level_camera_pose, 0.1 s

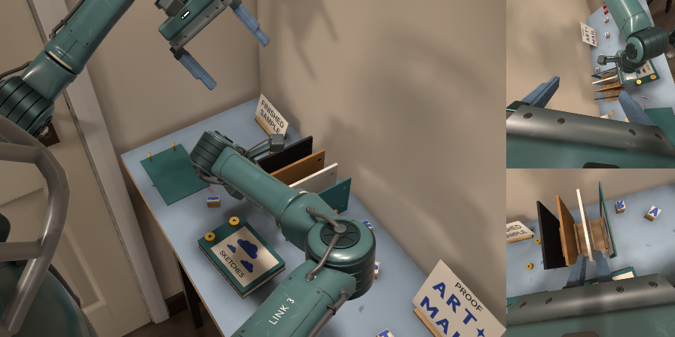R 7 857 679, 47 83 28, 50 1 -86, 19. L -53 592 742, 63 69 -34, -76 65 -8, 110. Base. Camera 978, -3 76 65, 100 4 0
R502714420547583528550501414019 L487648435563569466424565492110 B500500500

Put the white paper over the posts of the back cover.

R505720422547584528551501414016
